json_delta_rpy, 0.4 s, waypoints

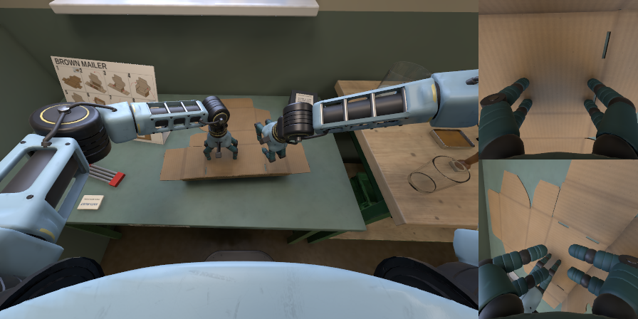R 491 -91 105, 42 18 -89, -81 -37 -46, 25, tips 19 -21 109, 19 20 109, -19 20 110, -19 -21 109. L 511 68 17, 4 0 -100, -3 100 0, 85, tips 19 51 131, 19 -51 131, -19 -50 131, -19 50 131. Base. Head 0 57. Camera 121 -1 579, 54 0 -84, 0 -100 0

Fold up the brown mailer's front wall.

{"right": {"position": {"x": 29.0, "y": -30.7, "z": -2.0}, "rotation": {"roll": -0.2, "pitch": 0.2, "yaw": 20.2}, "grip": 0.21, "thumb": {"thumb_x": 0.0, "thumb_y": 0.3, "thumb_z": 0.1}, "index": {"index_x": 0.0, "index_y": -0.2, "index_z": 0.1}, "middle": {"middle_x": 0.0, "middle_y": -0.5, "middle_z": 0.0}, "ring": {"ring_x": 0.0, "ring_y": -0.2, "ring_z": 0.1}}, "left": {"position": {"x": 3.1, "y": -3.7, "z": 10.4}, "rotation": {"roll": 0.3, "pitch": -0.4, "yaw": -8.3}, "grip": 0.73, "thumb": {"thumb_x": 0.0, "thumb_y": -1.7, "thumb_z": 0.8}, "index": {"index_x": 0.0, "index_y": 1.7, "index_z": 0.0}, "middle": {"middle_x": 0.0, "middle_y": 0.1, "middle_z": -0.8}, "ring": {"ring_x": 0.0, "ring_y": -0.1, "ring_z": -0.3}}, "base": {"forward": -0.1, "left": 0.5, "turn_left": 0.0}, "head": {"pan": 0.9, "tilt": 0.0}}
